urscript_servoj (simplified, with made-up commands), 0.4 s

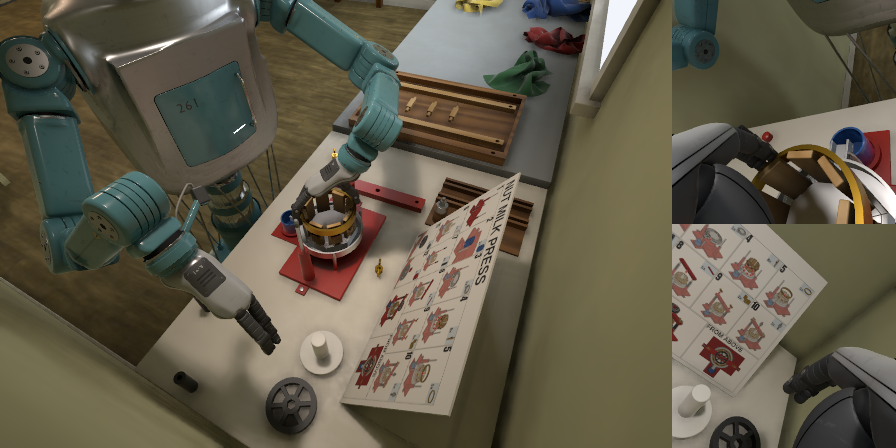R joints 52 23 -21 100 30 -95 16, 587 -218 994, 1 0 -100, 98 17 1, 96, tips 15 -12 123, 21 105 125, 4 106 125. L joints 66 24 -60 85 93 -85 -63, 454 58 907, 0 0 -100, 43 90 0, 96, tips 16 20 119, 21 -113 121, 4 -112 122. Torso joints 302. Base. Camera 862 -243 1482, -49 39 -78, 68 73 -6
right: servoj([0.9137, 0.4074, -0.3687, 1.7389, 0.5276, -1.6648, 0.2790])
right: rq_move(0)
right: set_thumb([0.015, -0.012, 0.123])
right: set_index([0.021, 0.105, 0.125])
right: set_middle([0.004, 0.106, 0.125])
left: servoj([1.1467, 0.4229, -1.0494, 1.4877, 1.6151, -1.4779, -1.1031])
left: rq_move(0)
left: set_thumb([0.016, 0.020, 0.119])
left: set_index([0.021, -0.113, 0.121])
left: set_middle([0.004, -0.112, 0.122])
set_torso([0.302])
set_base([0.000, 0.000, 0.0000])

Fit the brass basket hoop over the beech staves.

right: set_index([0.021, 0.106, 0.124])
left: servoj([1.1361, 0.4180, -1.0540, 1.4755, 1.6063, -1.4678, -1.1163])
left: set_thumb([0.015, 0.006, 0.123])
left: set_index([0.020, -0.098, 0.125])
left: set_middle([0.005, -0.104, 0.124])
